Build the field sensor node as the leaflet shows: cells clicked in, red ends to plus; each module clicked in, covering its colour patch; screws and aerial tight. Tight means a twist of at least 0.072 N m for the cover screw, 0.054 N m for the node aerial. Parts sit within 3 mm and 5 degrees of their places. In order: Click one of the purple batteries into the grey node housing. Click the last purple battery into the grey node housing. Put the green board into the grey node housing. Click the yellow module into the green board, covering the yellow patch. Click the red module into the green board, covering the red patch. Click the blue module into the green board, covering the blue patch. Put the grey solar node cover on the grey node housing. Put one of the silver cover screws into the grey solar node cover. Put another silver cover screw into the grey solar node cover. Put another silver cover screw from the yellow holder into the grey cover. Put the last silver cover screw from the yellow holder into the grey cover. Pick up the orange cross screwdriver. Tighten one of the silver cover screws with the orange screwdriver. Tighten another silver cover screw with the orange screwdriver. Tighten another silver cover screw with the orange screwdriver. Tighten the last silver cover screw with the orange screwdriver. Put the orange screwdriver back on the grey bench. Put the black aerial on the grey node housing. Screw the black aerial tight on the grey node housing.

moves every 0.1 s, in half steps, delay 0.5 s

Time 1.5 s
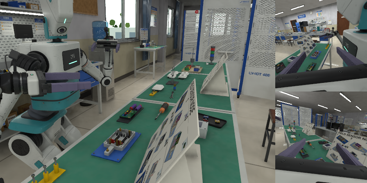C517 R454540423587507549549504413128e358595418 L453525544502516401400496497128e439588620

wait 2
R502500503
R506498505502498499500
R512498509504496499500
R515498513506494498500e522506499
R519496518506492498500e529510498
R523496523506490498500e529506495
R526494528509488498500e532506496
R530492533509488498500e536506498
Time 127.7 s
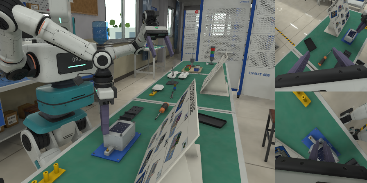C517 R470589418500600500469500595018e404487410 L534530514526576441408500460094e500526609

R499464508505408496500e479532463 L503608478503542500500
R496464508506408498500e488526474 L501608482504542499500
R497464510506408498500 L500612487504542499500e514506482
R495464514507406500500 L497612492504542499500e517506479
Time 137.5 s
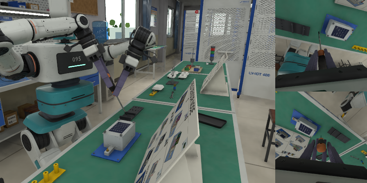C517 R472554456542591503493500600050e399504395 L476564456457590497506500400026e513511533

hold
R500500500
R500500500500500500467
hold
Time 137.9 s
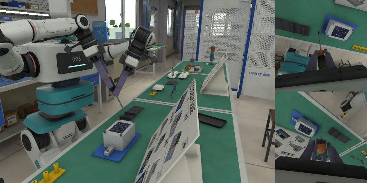C517 R472554456541591504493499600050e399504395 L476564456457590497506500400026e513511533

hold
hold
hold
L500500500500500500518
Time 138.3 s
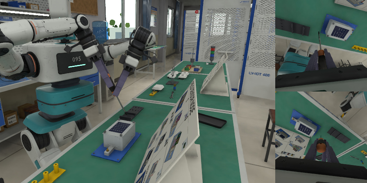C517 R472554456542591504493499600033e399504395 L476564456457590497507500400026e513511533

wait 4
R500500500
hold
hold
L508482501
L518460501
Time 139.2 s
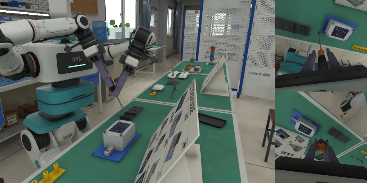C517 R472554456541591504493499600033e399504395 L476564456457590497507500400044e513511533

L526448501
L527446502499504498500
L526458508500520487500
L522478513500538477505
L522490516497548470500
L525496519495552466500
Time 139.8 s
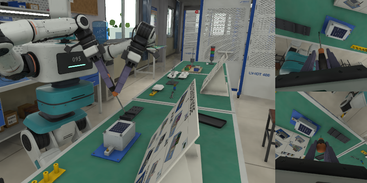C517 R472554456541591504493499600033e399505395 L479558457457590497507500400044e512510533

L525498519490554467500
L526502518487554470505
L525502516483554471497e505484539
L522502516481554472500
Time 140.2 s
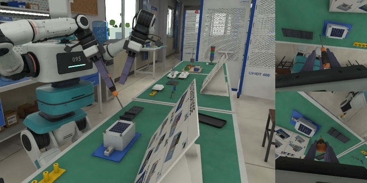C517 R472554456541591504493499600033e399504395 L485551459468595504487499401044e509505530

L519502515478552474500
L520502513476552478507
L518500511473554481500
R502498496 L514502509471554485500
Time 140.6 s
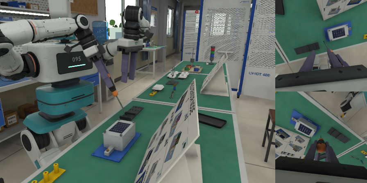C517 R472554456541591504493499600033e399505394 L490550463494600503447499415049e507500532

R505490484498502504500 L511502512470554487500
R510482467497506510500 L510500510469554489500
R518470444499510516500 L508500511468554494500
R523462425500514520500 L507498512468554497500
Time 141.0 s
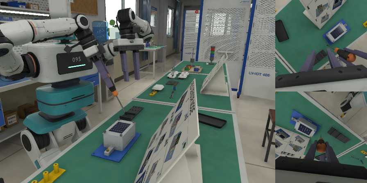C517 R472554456542591504493499600033e399505395 L495551466511598483417500444046e511500544

R524460416500516523500 L506498511466554501500
R527462414499514521500 L504498512468552504500e490560576
R529466413499514521500 L502496513474544505500e488544554
R529474410500516523500 L502496509481532505500e491530534
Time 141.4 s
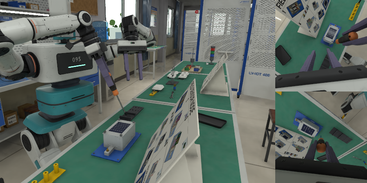C517 R474551451537593502496500600033e399504395 L497551468508589456401500483046e516510563

R528494411501516522500 L501500504490518503500
R524516419500514520500
R514530446499512516500
R507536477497508510500
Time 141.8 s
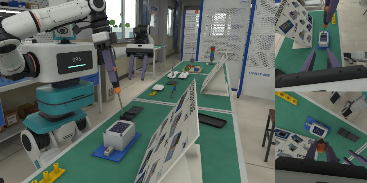C517 R480543432520598500507499600033e403502398 L499550471485576436403500523046e515525582

R502524493498504504500
hold
hold
hold
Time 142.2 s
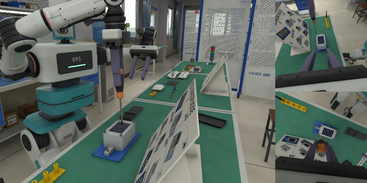C517 R485543414503600501518499598032e412502403 L499550472476571433406500534046e514529587

R501508502
R500518500
R500520500
R500516500500508500500
R502510499500548500500e498494501
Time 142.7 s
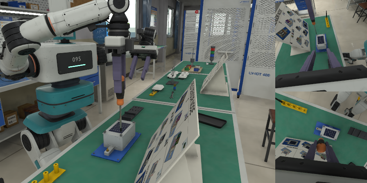C517 R485547412500600500521500598032e415504404 L499550472476571434406500534046e514529587

R502508499500590500500
R502506499500610500500
R502506499500614500500
R502506499502614499500
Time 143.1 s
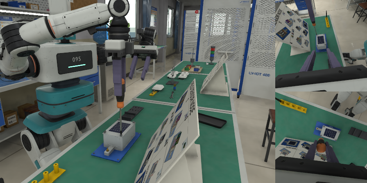C517 R485550412500600500521500598033e414505403 L499550472476571434406500534046e514529587

R502506499500614500500e492488503
R502506499500612500500
R502506499500612500500
R500506500502614499500
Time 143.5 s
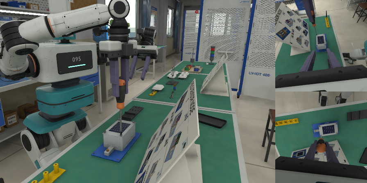C517 R485550412500600500571500571032e414504404 L499550472476571434406500534046e514529587

R500506500502614499500
R500506500500614500500e495484506
R502506499500614500500
R500506500502614499500
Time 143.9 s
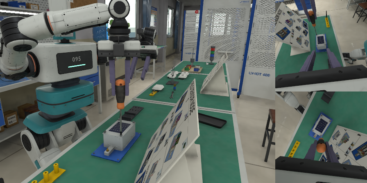C517 R486550412500600500600500492032e413501405 L499550472476571434406500534046e514529587

R500506500502614499500
R501506502500612500500e496484511
R501506502500612500500
R501506502500614500500
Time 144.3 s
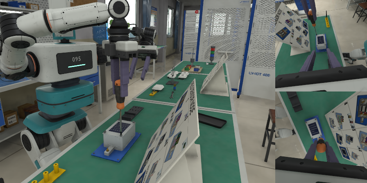C517 R485550412500600500558500418032e412498406 L498550472476571434406500534046e514529587

R502506499502614499500
R502506499502614499500
R501506502500614500500e495480514
R501508502500612500500
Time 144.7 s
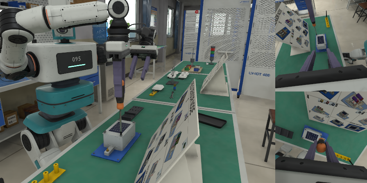C517 R485550412500600500475500403032e411495407 L498550472476571434406500534046e514529587

R501508502500612500500
R501508502500614500500
R501508502500614500500
R503508500500614500500e499480521
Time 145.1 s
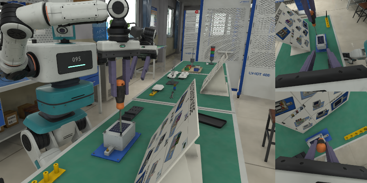C517 R485550412500600500410500457032e411492409 L498550472476571434406500534046e514529587

R503508500500610500500e500480523
R503508500500586500500e501486517
R500508500500562500500
R500508500500552500500
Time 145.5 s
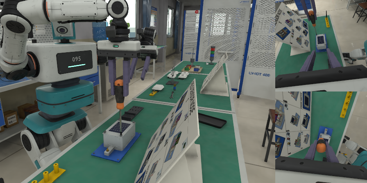C517 R485551412500600500409500541032e410488413 L498550472476571434406500534046e514529587

R501508502500548500500e504478535
R501508502500538500500e510468556
R501508502500520500500e506480538
hold
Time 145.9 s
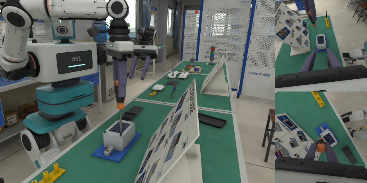C517 R485551412500600500464500593032e411484417 L498550472476571434406500534046e514529587

R502508499
hold
R502504499
R500496500500500500500
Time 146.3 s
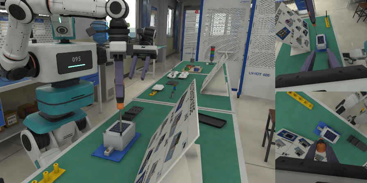C517 R485551412500600500499500600032e411480424 L498550472476571434406500534046e514529587

R500492500500478500500e496508485
R501492502500430500500e493530448
R500496500500396500500e494538439
R499500496500388500500
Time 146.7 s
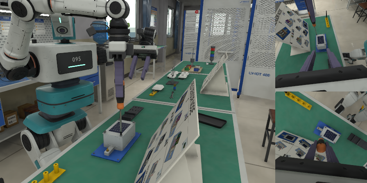C517 R485551412500600500501500600032e412479426 L499550472476571434406500534046e514529587

R499500498500386500500
R500500500500384500500
R500500500500384500500
R500500500500386500500
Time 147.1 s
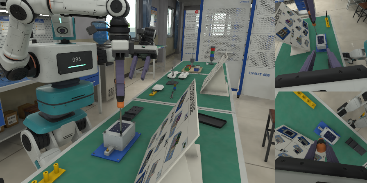C517 R485549413500600500476500597032e411482420 L499550472476571434406500534046e514529587

R501500502500386500500
R500500500500384500500e501510492
R502500499500384500500
R500498500500384500500
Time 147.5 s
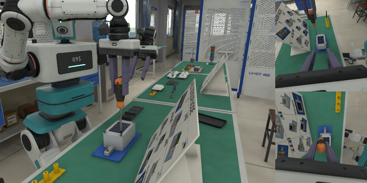C517 R485549412500600500410500543032e410488413 L499550472476571434406500534046e514529587

R500500500500384500500e501512492
R500500500500384500500
R501500502500384500500
R502500499500386500500
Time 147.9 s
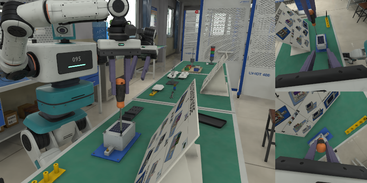C517 R485549412500600500410500457032e411491410 L499550472476571434406500534046e514529587

R500500500500386500500
R500500500500384500500e501510494
R500500500500384500500
R501500502500384500500
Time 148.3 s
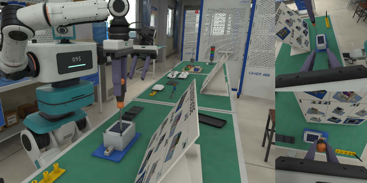C517 R485549412500600500477500403032e412494408 L499550472476571434406500534046e514529587

R498500501500384500500
R500500500500384500500
R500504500498406501500
R500510500498454501500
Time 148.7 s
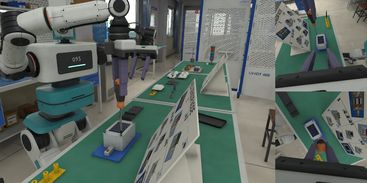C517 R486549412500600500561500421032e412497406 L499550472476571434406500534046e514529587

R500512503500512500500
R500508500500568500500e495490504
R502508499503604500500e495486506
R502506499503616500500
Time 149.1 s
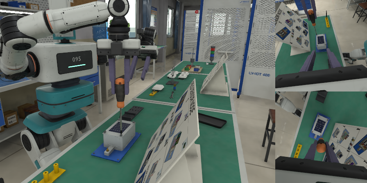C517 R486549412500600500600500499032e413501404 L499550472476571434406500534046e514529587

R500506500500618500500
R501506502500618500500
R500506500500618500500
R500506500502618499500e495484506
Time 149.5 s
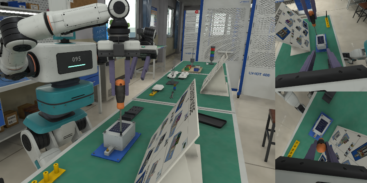C517 R485551412500600499600500495032e413501404 L498550472476571434406500534046e514529587

R500506500502616499500
R501506502500616500500
R501506502500618500500
R500506500502618499500e494482509
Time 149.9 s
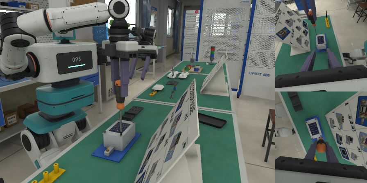C517 R485551412500600500559500419032e412498406 L499550472476571434406500534046e514529587

R500506500502618499500
R501506502500618500500
R501506502500618500500
R502506499500618500500
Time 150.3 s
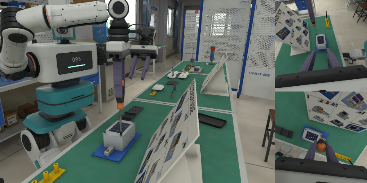C517 R485551412500600499475499403032e412495408 L498550472476571434406500534046e514529587

R502506499502618499500
R501506502500618500500
R501506502500618500500
R501506502500618500500
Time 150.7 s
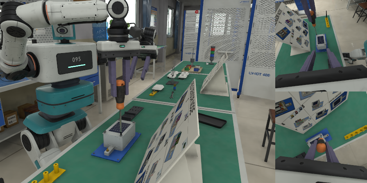C517 R485551412500600500409500460032e411491410 L498550472476571434406500534046e514529587

R502506499500604500500
R502506499500576500500
R500506500500558500500
R500506500500552500500e500482520
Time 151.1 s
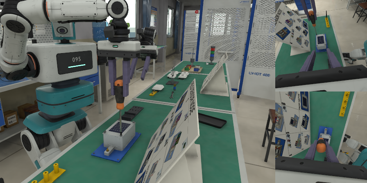C517 R485551412500600500411500546032e410488413 L498550472476571434406500534046e514529587

R501508502500548500500e506468548
R501506502500536500500e508470554
hold
R502506499500506500500
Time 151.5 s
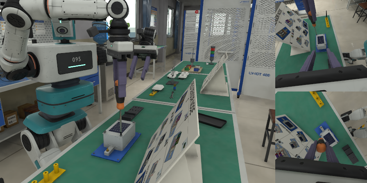C517 R485551412500600500466500594032e410485416 L499550472476571434406500534046e514529587

hold
hold
R500498500500500500500
R500492500500492500500
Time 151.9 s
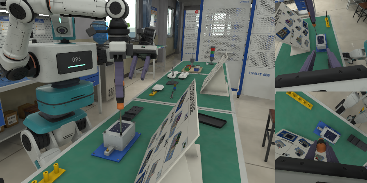C517 R485551412500600500500500600032e411480424 L498550472476571434406500534046e514529587

R500490500500450500500e496518465
R500494500500406500500e496538438
R500500497500390500500
R500500497500386500500
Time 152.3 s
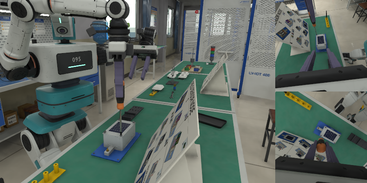C517 R485551412500600500502500600032e411479425 L499550472476571434406500534046e514529587

R500498500500384500500
R500500500500384500500
R500500500500386500500
R500500500500386500500
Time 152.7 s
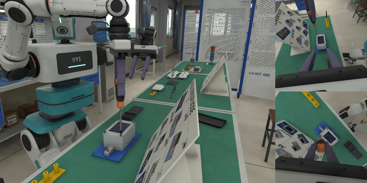C517 R485549412500600500464500593032e410483418 L499550472476571434406500534046e514529587

R500500500500384500500
R502500499500384500500e501508494
R502500499500384500500
R501498502499384498500
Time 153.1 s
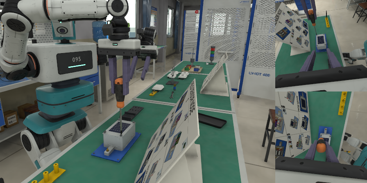C517 R485549412500600500405500531032e410488413 L499550472476571434406500534046e514529587

R500500500500384500500
R500500500500384500500
R500500500500386500500e502510493
R500500500500386500500
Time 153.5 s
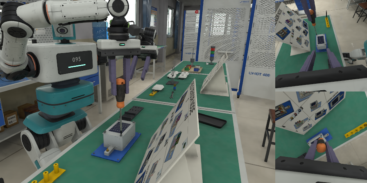C517 R485550412500600500416500446032e411492410 L499550472476571434406500534046e514529587

R501500502500384500500
R500500500500384500500
R500500500500384500500
R498500501498384501500
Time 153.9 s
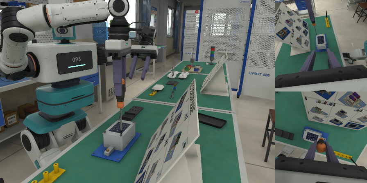C517 R486549412500600500490500400032e412495407 L499550472476571434406500534046e514529587

R501500502498384501500e504508499
R500502500500392500500
R498506501500434500500
R500512500500486500500
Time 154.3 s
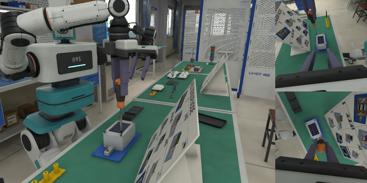C517 R486549412500600500571500430032e412498406 L499550472476571434406500534046e514529587

R500508500500546500500
R500506500500594500500
R502506499500614500500e498486507
R502504499501618502500
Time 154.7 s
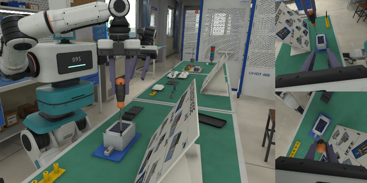C517 R486550412500600500600500509032e413501405 L499550472476571434406500534046e514529587

R500504500500618500500
R500504500500616500500
R500504500502616499500e492484506
R500504500502618499500
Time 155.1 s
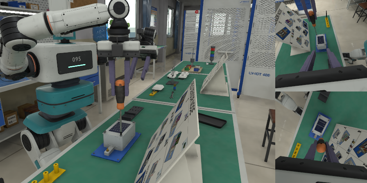C517 R485551412500600499598500482032e413501404 L499550472476571434406500534046e514529587

R501504502500618500500
R501504502500616500500
R500504500500616500500
R500504500502618499500
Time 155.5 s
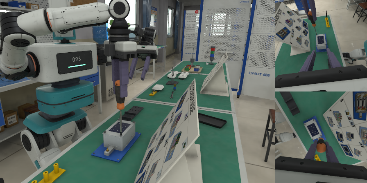C517 R485551412500600500548500412032e412498406 L499550472476571434406500534046e514529587

R500504500502618499500
R501504502500616500500
R501504502500616500500
R501506502500618500500
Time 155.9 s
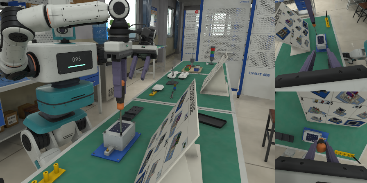C517 R485551412499600500461499408032e412494408 L499550472476571434406500534046e514529587

R500506500500618500500e496480518
R500506500500616500500
R501506502500616500500
R503506500500612500500
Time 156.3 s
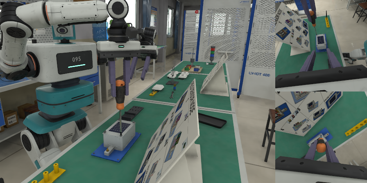C517 R485551412500600500404500472032e411491410 L499550472476571434406500534046e514529587

R502506499500588500500
R502506499500564500500
R500506500500552500500e499486516
R501506502500548500500e504474535
